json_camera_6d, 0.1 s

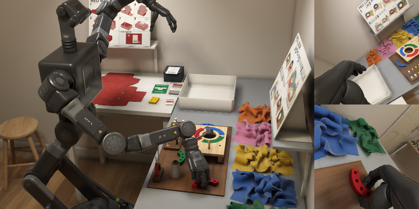R 182 316 1575, 5 89 46, 38 41 -83, 20, tips 15 28 124, 24 63 125, 6 63 125, -10 40 65, -21 39 59. L 27 -382 1946, 4 89 46, -97 -7 23, 96, tips 15 12 123, 21 -106 124, 4 -106 125, -13 -107 122, -28 -104 102. Base. Camera 1039, -5 -89 -46
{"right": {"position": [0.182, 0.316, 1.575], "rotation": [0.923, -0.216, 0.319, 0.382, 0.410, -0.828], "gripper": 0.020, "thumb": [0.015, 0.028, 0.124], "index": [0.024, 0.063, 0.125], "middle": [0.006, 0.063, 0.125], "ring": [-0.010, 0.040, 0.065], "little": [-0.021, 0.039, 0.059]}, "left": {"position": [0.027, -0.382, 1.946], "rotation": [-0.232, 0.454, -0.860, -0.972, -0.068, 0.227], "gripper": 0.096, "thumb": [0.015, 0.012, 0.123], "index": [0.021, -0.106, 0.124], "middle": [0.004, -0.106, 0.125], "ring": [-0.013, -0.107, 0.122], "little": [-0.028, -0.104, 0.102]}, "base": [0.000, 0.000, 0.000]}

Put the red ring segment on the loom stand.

{"right": {"position": [0.182, 0.313, 1.573], "rotation": [0.923, -0.216, 0.319, 0.382, 0.410, -0.828], "gripper": 0.004, "thumb": [0.017, 0.049, 0.118], "index": [0.022, 0.054, 0.123], "middle": [0.006, 0.054, 0.121], "ring": [-0.010, 0.040, 0.062], "little": [-0.020, 0.039, 0.056]}, "left": {"position": [0.027, -0.382, 1.946], "rotation": [-0.232, 0.454, -0.860, -0.972, -0.068, 0.227], "gripper": 0.096, "thumb": [0.015, 0.012, 0.123], "index": [0.021, -0.106, 0.124], "middle": [0.004, -0.106, 0.125], "ring": [-0.013, -0.107, 0.122], "little": [-0.028, -0.104, 0.102]}, "base": [0.000, 0.000, 0.000]}
